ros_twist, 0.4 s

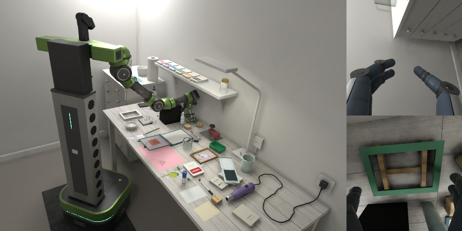R 588 -569 33, -1 0 -100, -63 -78 1, 126, tips 0 -90 136, 12 88 137, -12 89 137. L 542 410 241, 87 35 -34, -32 -12 -94, 36, tips 0 27 145, 12 -26 147, -12 -26 146. Base. Camera -1262 -1054 1024, 84 28 -46, 34 -94 5

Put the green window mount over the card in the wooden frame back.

right_twist: {linear: {x: 0.000, y: 0.001, z: -0.025}, angular: {x: 0.00, y: 0.00, z: 0.00}}
right_gripper: {position: 0.126}
right_thumb: {thumb_x: 0.000, thumb_y: 0.000, thumb_z: 0.000}
right_index: {index_x: 0.000, index_y: 0.000, index_z: 0.000}
right_middle: {middle_x: 0.000, middle_y: 0.000, middle_z: 0.000}
left_twist: {linear: {x: 0.000, y: 0.000, z: 0.000}, angular: {x: 0.00, y: 0.00, z: 0.00}}
left_gripper: {position: 0.036}
left_thumb: {thumb_x: 0.000, thumb_y: 0.000, thumb_z: 0.000}
left_index: {index_x: 0.000, index_y: 0.000, index_z: 0.000}
left_middle: {middle_x: 0.000, middle_y: 0.000, middle_z: 0.000}
cmd_vel: {linear: {x: 0.000, y: 0.000}, angular: {z: 0.000}}
